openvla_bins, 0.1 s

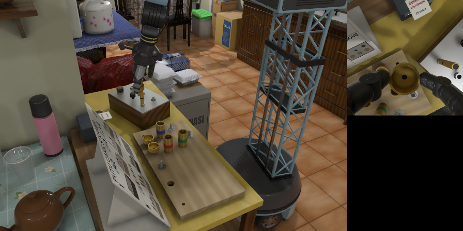R -137 -125 1162, -25 80 55, 9 -54 84, 41, tips 0 -34 176, 30 99 175, 0 30 178, -30 105 172. Camera 1595, -1 -83 -55

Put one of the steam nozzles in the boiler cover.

124 124 138 128 116 121 44 128 128 128 128 128 128 128 128 128 128 128 128
